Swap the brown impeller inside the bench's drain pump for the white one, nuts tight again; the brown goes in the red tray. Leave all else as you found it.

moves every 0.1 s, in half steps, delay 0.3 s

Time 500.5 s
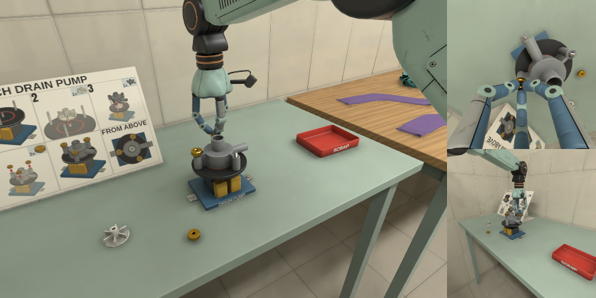C530 R491568392499600500455500411008t500487647i509505646m489507647e543494323

R501502502500432500500
R501492502500482500500t500501499i508501503m504497497
R501492502500544500500i507501503m502498499
R500496500500594500500i499501500m498500501
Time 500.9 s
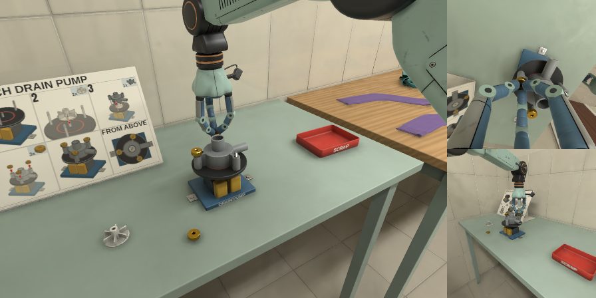C530 R491568392500600500537500407007t500488647i511505646m491506646e543494323

R499500498500616500500i495501498m496501502
R500500500502620499500t500499501i494500498
R500500500502618499500
R500500500500620500500
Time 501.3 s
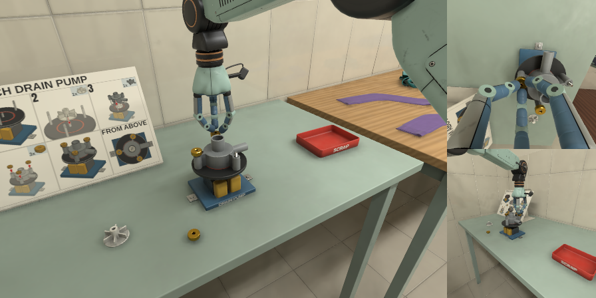C530 R491567392500600500493500400009t500489646i516506649m492505645e543494323

R500500500500620500500
R500500500500616500500
R500500500500618500500
R500500500500618500500
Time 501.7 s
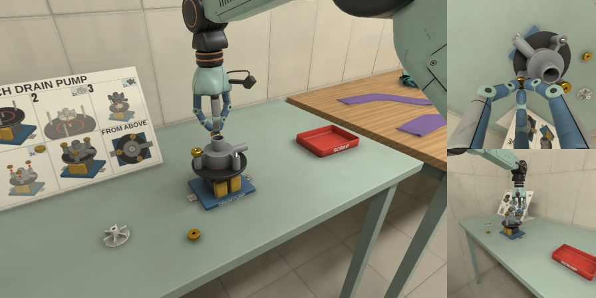C530 R491567392500600500412500453008t500488647i511506647m490506646e543494323

R500500500500620500500
R500500500500618500500
R500500500499620498500
R500500500501618498500
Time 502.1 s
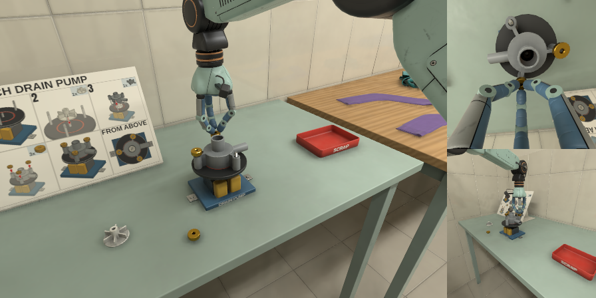C530 R491567392499600500408500539008t500488647i511506647m490506646e543494323

R500500500502618499500
R500500500502618499500
R500500500500618500500
R500500500500620500500
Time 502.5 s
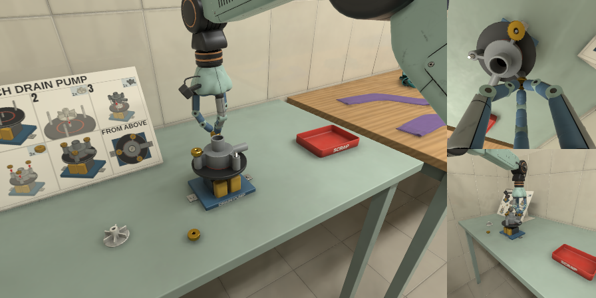C530 R491567392500600500473500596008t500488647i511506647m490506646e543494323

R500500500502618499500
R500500500502618499500
R500500500502620499500
R500500500502618499500
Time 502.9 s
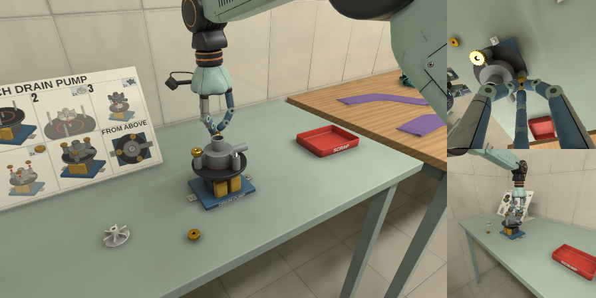C530 R491566392500600500559500581008t500488647i511506647m490506646e542494323

R500500500502618499500
R500500500502618499500
R500500500500618500500
R500500500500610500500
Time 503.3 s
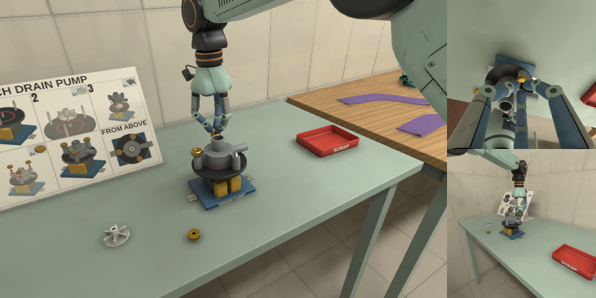C530 R491566392500600500600500504008t500488647i511506647m490506646e542494323

R500500500502570499500
R500500500502524499500
R500500500500504500500
hold
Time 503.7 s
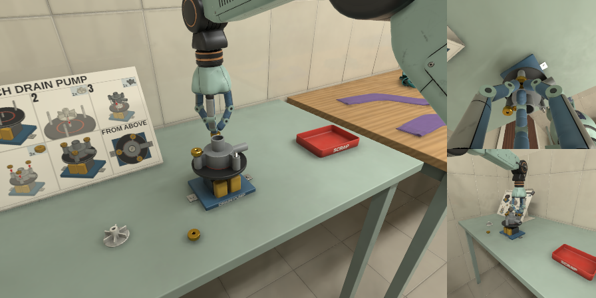C530 R491566392500600500577500436008t500488647i511506647m490506646e543494323

R500502500
R500512500
R500520500500492500500
R500514500500450500500
R498512501498406501500m500501501
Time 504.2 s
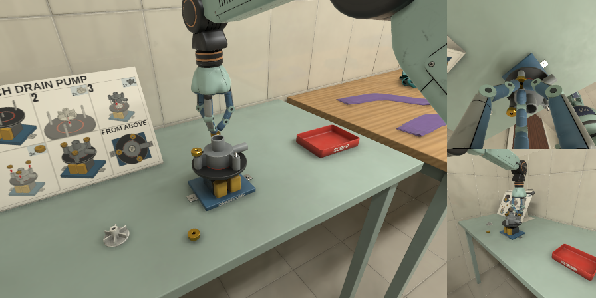C530 R491567392500600500576500434008t500488647i511506647m490506646e542494323

R498512501498384501500
R498512501498382501500t500501499
R498512499498380501500m500502501
R498512501498378501500i501500501
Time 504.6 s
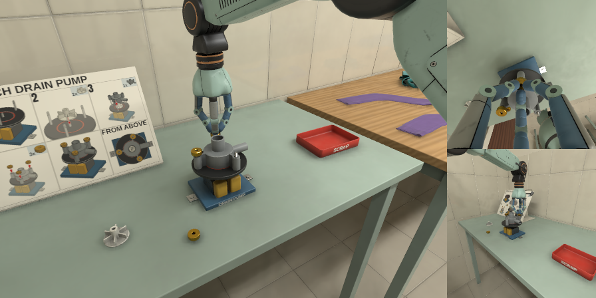C530 R491568392500600500597500476008t500488647i510506646m489505646e543494323

R498512501498378501500
R498512499498378501500m500502501
R498512499498378499500
R498512499498380499500i502499502m500503502
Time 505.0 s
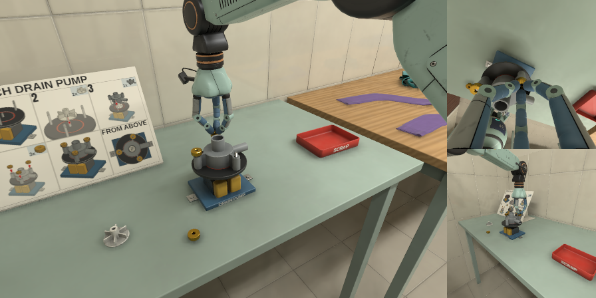C530 R491568392500600501580500560007t500489646i510507646m490505646e543494323

R498512499498380501500
R499514498498380501500
R500514500498378499500
R499514498498378499500i503498501
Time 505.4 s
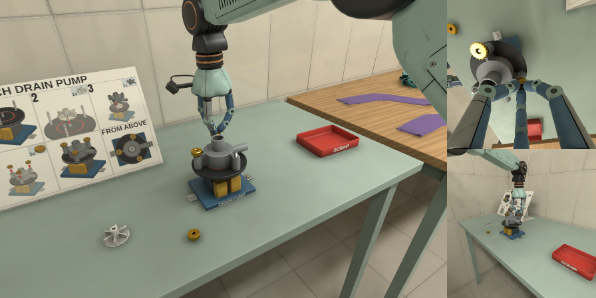C530 R491567392500600501503499600007t500489646i509507646m490506647e543494323

R499514498498380499500
R499514498498380499500
R499514498498382499500
R499514498498380499500i504498501
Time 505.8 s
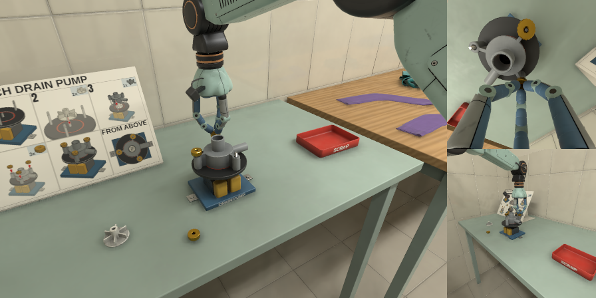C530 R491567392499600501423499563007t500489646i509507647m490505647e543493323

R499514498498378499500
R499514498498380499500m499504501
R502514499498382499500
R502514499499382498500i504499501m499505501
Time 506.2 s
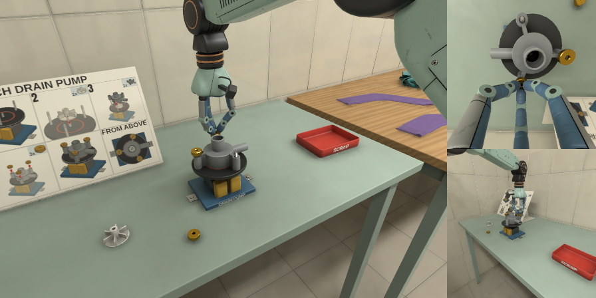C530 R491567392499600501402499479006t500489646i510506647m490505647e543494323

R502512499499380498500
R500512500499378498500t500499501
R500512500499380498500i504499502m499505502
R500510500498390499500i504499502
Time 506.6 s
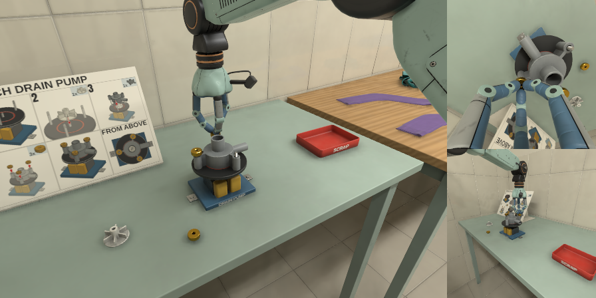C530 R491567392499600501455500411006t500489646i510506646m490505646e543494323

R500502500498430499500m498505502
R501494502500482500500t500498501m498505502
R501494502500544500500
R500496500500594500500t500500499i500501500m500498500
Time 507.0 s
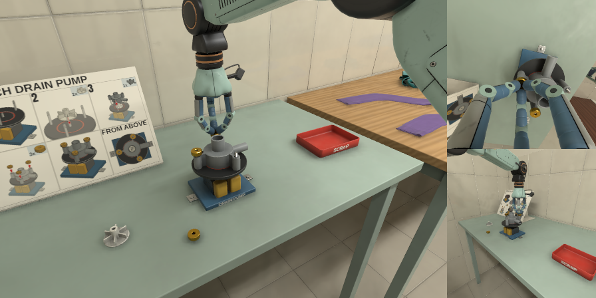C530 R491567392500600500535500406007t500489646i510505646m491506646e542494323

R500500500502614499500t500501500i497501499m501496499
R500500500502618499500
R500500500500620500500
R500500500500620500500
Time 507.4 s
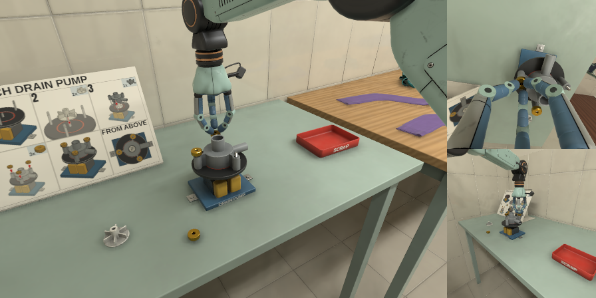C530 R491566392500600500504500400012t500487647i514505648m489510648e542494323

R500500500502620499500
R500500500502620499500
R500500500500618500500
R500500500500618500500
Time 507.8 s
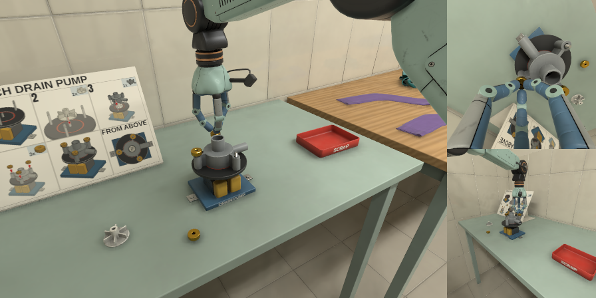C530 R491566392500600500418500443008t500488647i511506647m490506647e543494323

R500500500500618500500
R500502500500612500500
R500510500500570500500
R500518500500516500500
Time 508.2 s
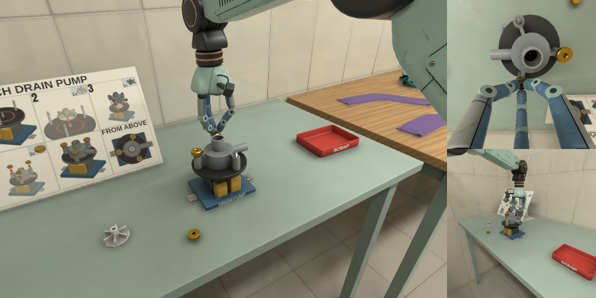C530 R491566392500600500402500518008t500488647i511506647m490506647e543494323

R500514500500454500500
R499514498498406499500
R500512500498382499500
R502512499498378499500
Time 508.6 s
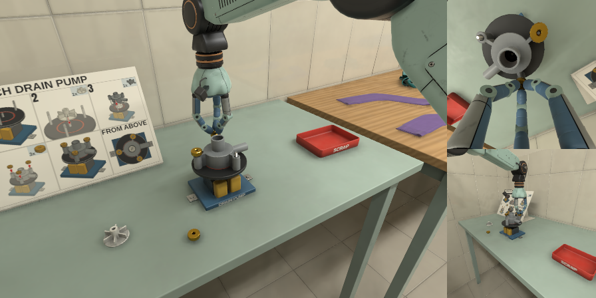C530 R491567392499600500420499560008t500488647i511506647m490506646e543494323

R502512499498378501500
R500512500498380501500
R500512500499380498500i499499500m500502501
R500514500499378498500
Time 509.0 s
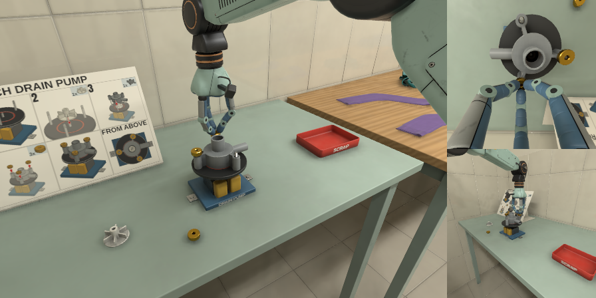C530 R491567392500600500400500491008t500488647i511506647m490505646e542494323

R500514500499380498500t500500499
R500514500498378501500
R500514500498376501500t500500499m500503501
R501512502500386500500
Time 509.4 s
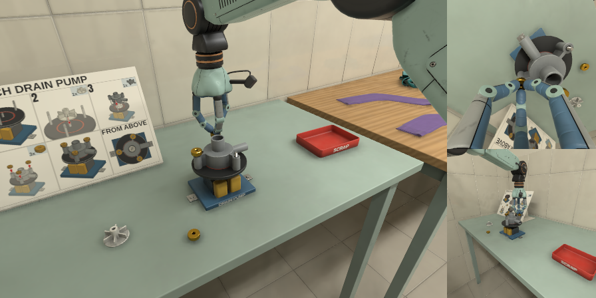C530 R491567392500600500454500411008t500488647i511506647m490505646e543494323

R499502502499430498500m500504502
R498494501499480498500t500493501i505503500m494508502
R500494500500538500500t500487501i512507500m486511501
R500494500502582499500i512507499
